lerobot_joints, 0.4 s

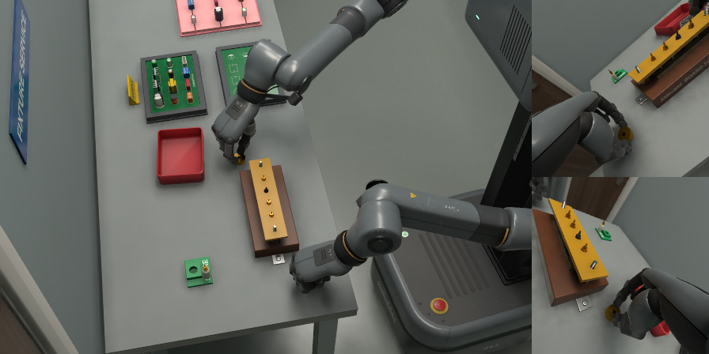R joints 21 28 -33 96 27 -59 12, 610 -123 26, 4 1 -100, 89 46 4, 0, tips 15 36 121, 25 61 123, 6 45 63, -13 42 57. L joints 2 20 -16 108 12 -66 13, 554 216 23, 3 -1 -100, -98 17 -3, 10, tips 17 -28 123, 25 -64 125, 6 -45 63, -14 -43 57. Torso joints 661. Camera 786 832 1265, -14 -57 -81, -96 28 -3
{"right_j1.pos": 20.6, "right_j2.pos": 28.0, "right_j3.pos": -32.5, "right_j4.pos": 96.2, "right_j5.pos": 26.8, "right_j6.pos": -58.7, "right_j7.pos": 12.3, "right_grip.pos": 0, "right_thumb_x.pos": 15.4, "right_thumb_y.pos": 36.3, "right_thumb_z.pos": 121.5, "right_index_x.pos": 24.8, "right_index_y.pos": 60.7, "right_index_z.pos": 122.9, "right_middle_x.pos": 5.6, "right_middle_y.pos": 44.9, "right_middle_z.pos": 63.4, "right_ring_x.pos": -13.5, "right_ring_y.pos": 42.0, "right_ring_z.pos": 56.6, "left_j1.pos": 2.2, "left_j2.pos": 20.2, "left_j3.pos": -16.4, "left_j4.pos": 108.4, "left_j5.pos": 12.2, "left_j6.pos": -65.7, "left_j7.pos": 13.5, "left_grip.pos": 10, "left_thumb_x.pos": 16.8, "left_thumb_y.pos": -28.2, "left_thumb_z.pos": 123.5, "left_index_x.pos": 25.1, "left_index_y.pos": -64.2, "left_index_z.pos": 124.9, "left_middle_x.pos": 5.6, "left_middle_y.pos": -45.1, "left_middle_z.pos": 63.4, "left_ring_x.pos": -13.5, "left_ring_y.pos": -42.7, "left_ring_z.pos": 56.8, "t1.pos": 661.2}

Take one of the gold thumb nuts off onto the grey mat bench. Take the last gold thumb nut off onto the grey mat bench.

{"right_j1.pos": 20.7, "right_j2.pos": 27.7, "right_j3.pos": -32.9, "right_j4.pos": 95.0, "right_j5.pos": 26.8, "right_j6.pos": -58.0, "right_j7.pos": 11.9, "right_grip.pos": 0, "right_thumb_x.pos": 19.3, "right_thumb_y.pos": 54.1, "right_thumb_z.pos": 114.2, "right_index_x.pos": 23.9, "right_index_y.pos": 44.0, "right_index_z.pos": 115.7, "right_middle_x.pos": 5.6, "right_middle_y.pos": 44.9, "right_middle_z.pos": 63.3, "right_ring_x.pos": -13.3, "right_ring_y.pos": 41.3, "right_ring_z.pos": 57.2, "left_j1.pos": 2.2, "left_j2.pos": 20.1, "left_j3.pos": -16.6, "left_j4.pos": 107.7, "left_j5.pos": 12.0, "left_j6.pos": -65.2, "left_j7.pos": 13.5, "left_grip.pos": 0, "left_thumb_x.pos": 22.9, "left_thumb_y.pos": -53.7, "left_thumb_z.pos": 114.3, "left_index_x.pos": 23.1, "left_index_y.pos": -37.9, "left_index_z.pos": 114.0, "left_middle_x.pos": 5.6, "left_middle_y.pos": -45.1, "left_middle_z.pos": 63.3, "left_ring_x.pos": -13.5, "left_ring_y.pos": -42.8, "left_ring_z.pos": 56.8, "t1.pos": 660.7}
